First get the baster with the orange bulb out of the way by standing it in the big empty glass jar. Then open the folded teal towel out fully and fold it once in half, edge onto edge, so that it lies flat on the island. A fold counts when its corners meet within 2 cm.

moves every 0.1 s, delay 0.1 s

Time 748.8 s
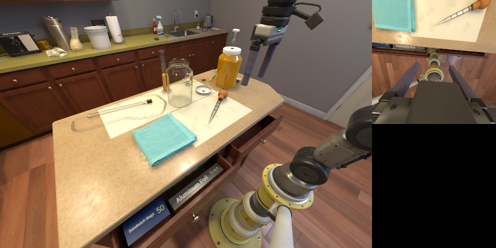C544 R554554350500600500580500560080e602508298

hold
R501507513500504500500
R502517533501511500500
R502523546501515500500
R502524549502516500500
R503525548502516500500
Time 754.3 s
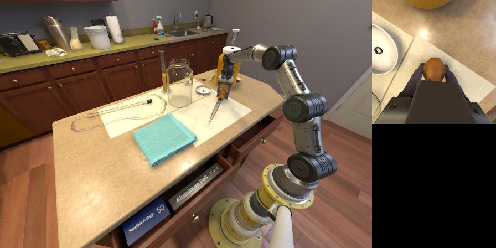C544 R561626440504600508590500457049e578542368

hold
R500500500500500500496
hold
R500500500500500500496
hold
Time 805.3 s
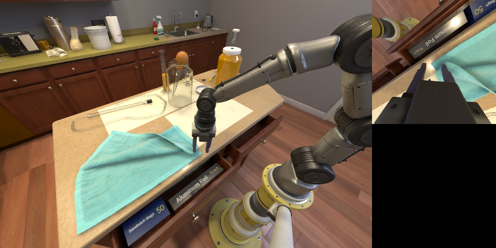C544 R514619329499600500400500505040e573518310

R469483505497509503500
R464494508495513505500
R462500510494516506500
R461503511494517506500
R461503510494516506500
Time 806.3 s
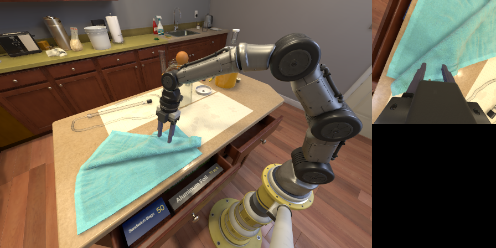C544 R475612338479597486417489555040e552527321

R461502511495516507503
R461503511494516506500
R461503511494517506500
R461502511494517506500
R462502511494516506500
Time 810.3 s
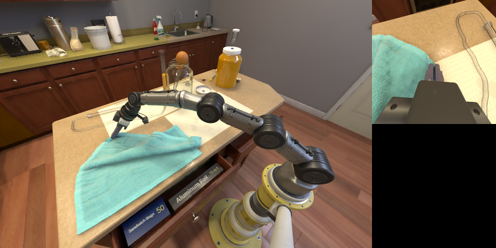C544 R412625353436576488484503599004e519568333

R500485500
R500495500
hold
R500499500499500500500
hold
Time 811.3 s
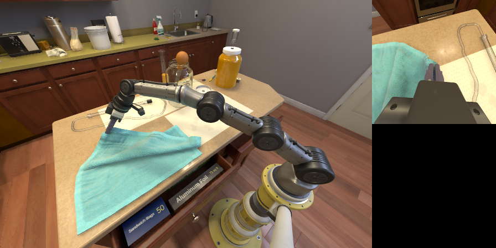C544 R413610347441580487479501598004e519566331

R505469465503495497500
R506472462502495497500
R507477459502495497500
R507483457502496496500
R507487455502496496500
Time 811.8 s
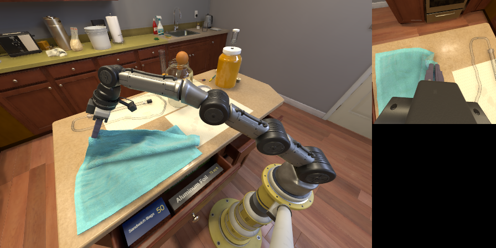C544 R416595326447584486471497596003e519558321

R508492453502495496500
R508497453502495495500
R508501453502496495500
R507506454502496496500
R507510454502496497500
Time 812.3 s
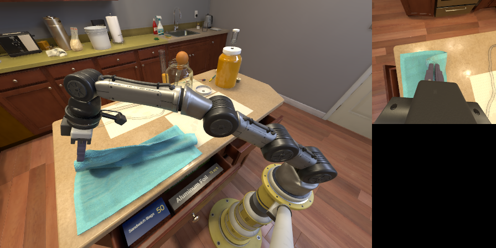C544 R420592300456589486463496593003e519555307

R507517456502495496500
R507520458503495496500
R506527462503495496500
R505531466502495496500
R504534474502496496500
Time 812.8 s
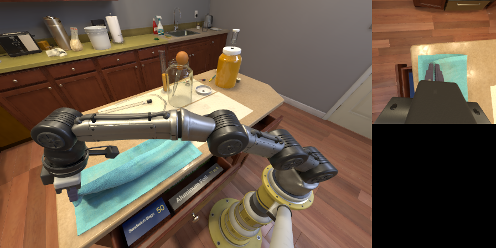C544 R424604278464592487455494589003e519555294

R503534480502496497500
R502534486502496497500
R502530491502496497500
R501518496
R500506499
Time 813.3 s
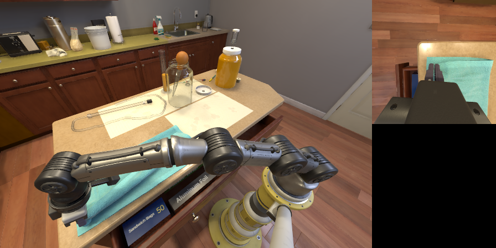C544 R425621269470595489449494586003e516562288

R500500500
hold
R500500500500500500514
hold
R501500499500500500523
R501501499499500500500
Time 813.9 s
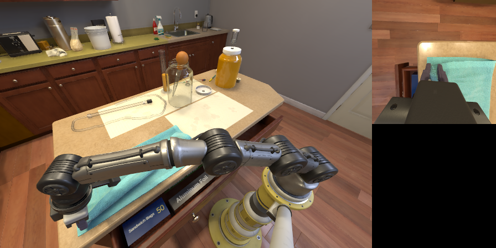C544 R425622269470595489449494586017e516562288

R501501499499500500515
R502501497498500500500
R505501493496500499500
R510500488494500498500
R512496487493500498500
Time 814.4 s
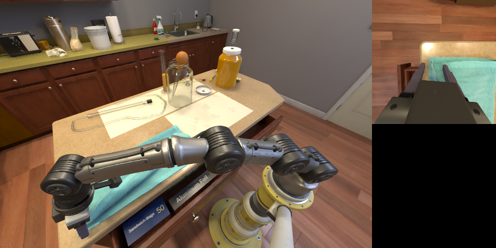C544 R427622267471594485448497586046e517561288

R510481498498500499500
R508466513505499501500
R511467525507498500500
R517479533506498498500
R523490539504497496500
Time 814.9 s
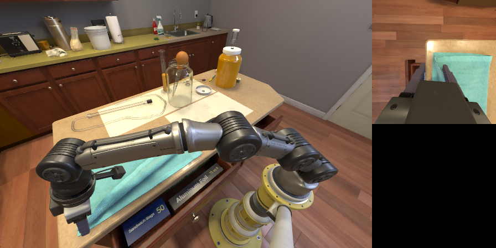C544 R433611270472595485447498585046e522551290

R527499543502495495497
R528504545502495494500
R528503545502495494500
R528503544502495494500
R528503544503495494500
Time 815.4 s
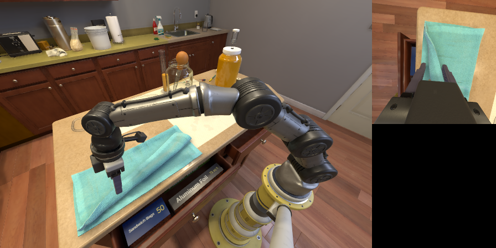C544 R447609293481598488440499580043e531539301

R528503544503496494500
R529503545502496494500
R529502545502495494500
R528502544502495494497
R528503544502495494500
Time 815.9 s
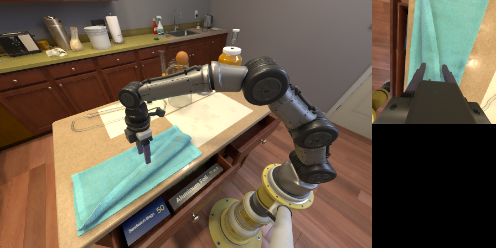C544 R463611318493599490433502574043e538534312

R528503545503495494500
R528502545503495494500
R526502542502496495500
R516502525501498497500
R505501508501499498500
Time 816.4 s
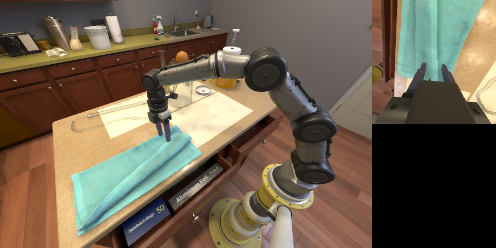C544 R479612342504600494427507568040e543532322

hold
hold
hold
hold
R507515507500493500500
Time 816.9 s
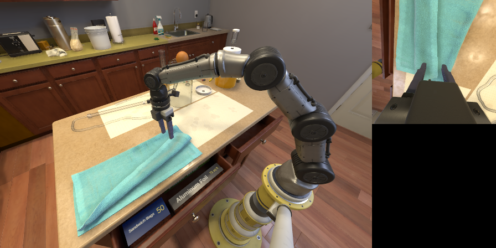C544 R480613344506600495427508568040e542533323

R513529513500488500500
R510527509500492500500
R504517503500497501500
R503509499
R505502497500500500488
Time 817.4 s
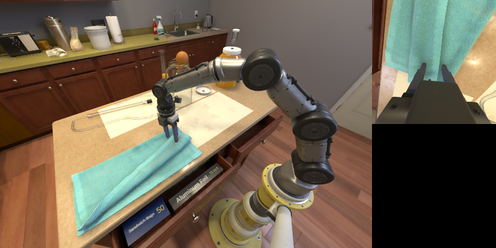C544 R484624348506600495419508558040e543534325

R506500495
R506500495500500500480
R506499495
R506499496
hold
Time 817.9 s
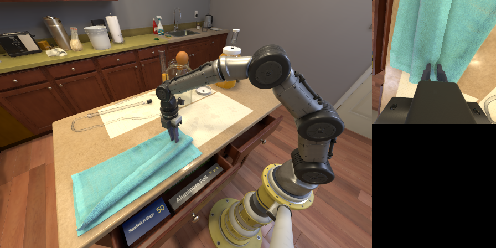C544 R487624345506600495419508558015e545532323

hold
hold
R500499500500500500493
R500499500500500500493
R500500500500500500495
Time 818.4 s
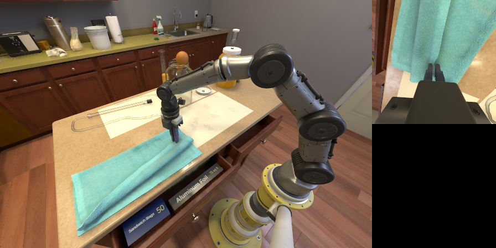C544 R488623345506600495419508558006e546532323

hold
hold
hold
R500495500
R500484500
R500482500
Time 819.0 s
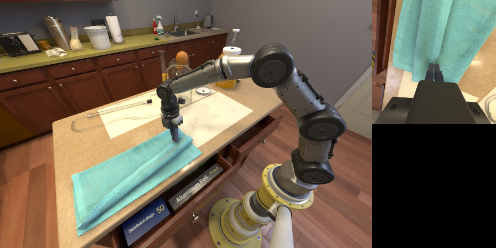C544 R488622345506600495419508558003e546531323

hold
R500499500
hold
hold
R509490491501505501500
R518480482502511502500
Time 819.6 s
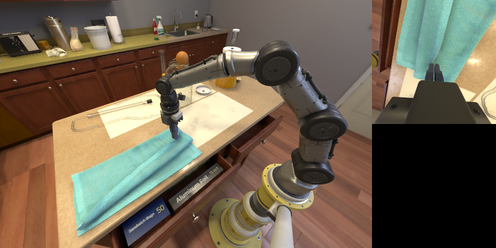C544 R488618345506600495419508558003e547530322

R523481477502512502500
R525490474502510501500
R525504475502509501500
R522516478501509501500
R516523484501509502500
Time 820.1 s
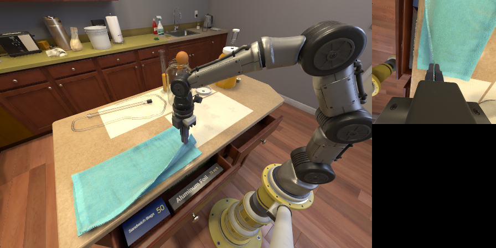C544 R500612332502600499432502573003e562520313

R509524491501507501500
R504515496500504501500
hold
R500500500
hold
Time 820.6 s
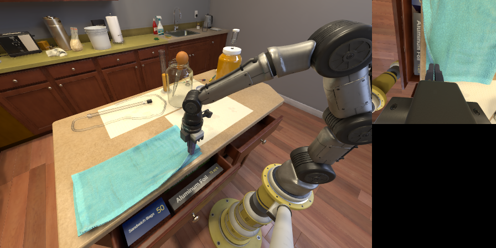C544 R505621328499600500439500580003e565520311

hold
R502501497500500500514
R504501495500500500531
R505501494
R504499494500500499518
R500488500
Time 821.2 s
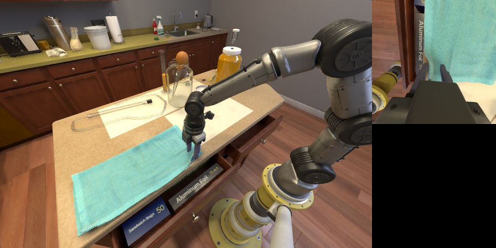C544 R506622325500600500439500579037e566520310

R494475505500501500500
R488468505500503500500
R484469501500507500500
R479475491500512500500
R476481482500515500500
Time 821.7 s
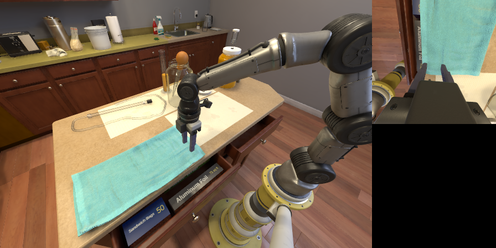C544 R501607326500600500446500584037e567518310

R475485477500517500500
R475486476500518500500
R475486477500518500500
R475485477500517500500
R475485477500517500500
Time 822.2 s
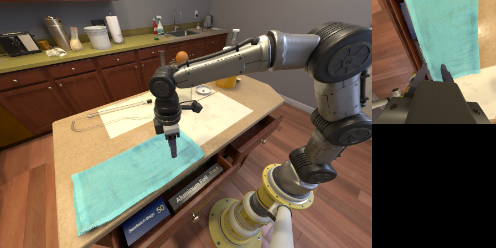C544 R487599314500600501476500597037e558520306

R475486477499518501500
R476486477499518501500
R476485477500517500500
R475485477500517500500
R477487478500517500500
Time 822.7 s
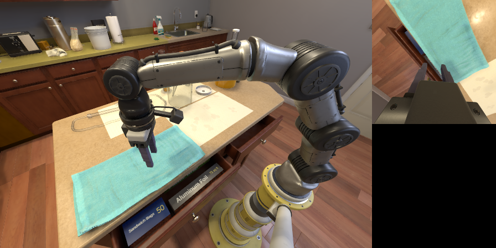C544 R473590301500600501509499600037e547525302

R486492487500510500500
R495498496
hold
hold
R488510492498493504493
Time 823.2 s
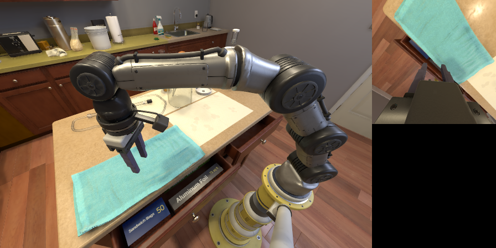C544 R468588296500600501522499598037e540530299

R477520483497486508487
R473524479498484509500
R473522480498484509494
R473523479497484509500
R473522479497484509494
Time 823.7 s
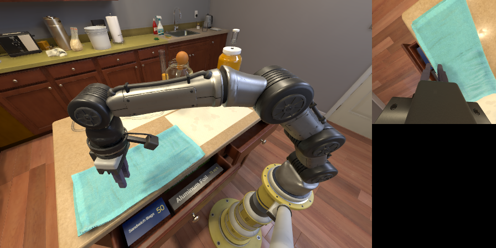C544 R455598287487599495495505600018e537534296

R474522480498483509500
R474522479498483510496
R473522478497484510500
R474522479497484509495
R476522480498485508500
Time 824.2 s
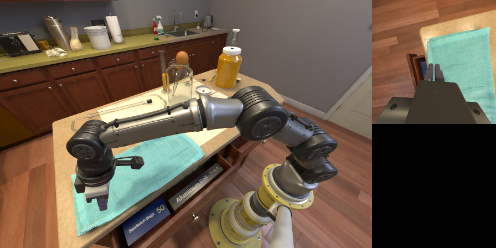C544 R440611275473595484463506593000e530541294

R478521482498488507500
R482520485499492505500
R486518489
R488514491499499501500
R490510491
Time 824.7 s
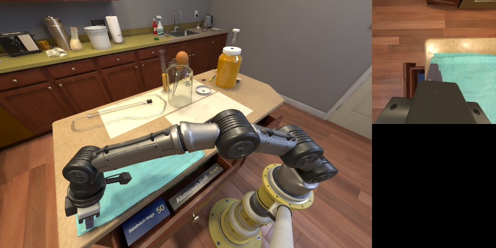C544 R430622267468592477448504586000e522553291

R490506491
R490502492
R491501493
R492501494
R495501496
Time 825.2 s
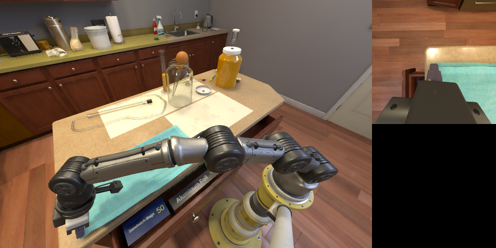C544 R425624262468592476448504585000e517561289

hold
R500496499
R501488501500501500510
R505475505501503499506
R512465511501505497510
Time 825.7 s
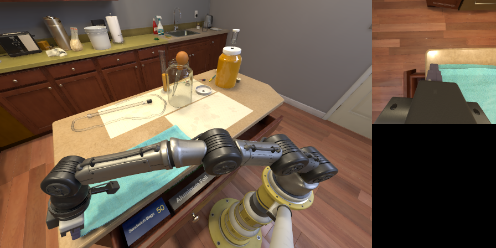C544 R424621262468592477449504586005e516563288

R522468518502510494500
R529477524503514491510
R532480527503516490500
R533480527503516490508
R534480526503516490500
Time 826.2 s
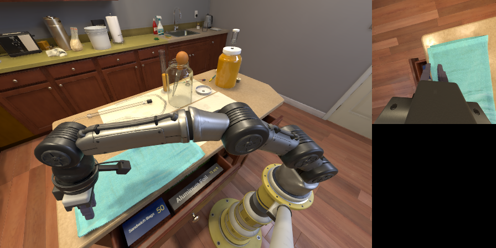C544 R438605274477596487471506596024e524548291

R534480526503516490507
R533480527503515490500
R533480526503515490508
R533480526503516490500
R531481524503515491500
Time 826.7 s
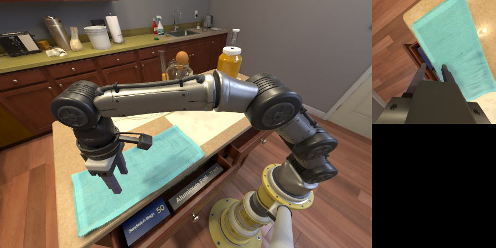C544 R457594288493600497502503600041e533536295

R519489515502509494500
R506497504
hold
hold
R500500500
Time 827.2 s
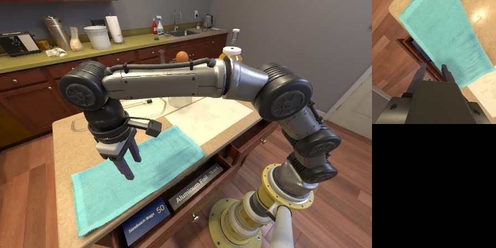C544 R464590293500600500514500599041e537533298

hold
hold
hold
hold
hold
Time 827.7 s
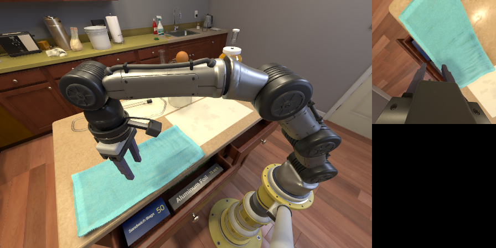C544 R464590293500600500513500599041e537533298

hold
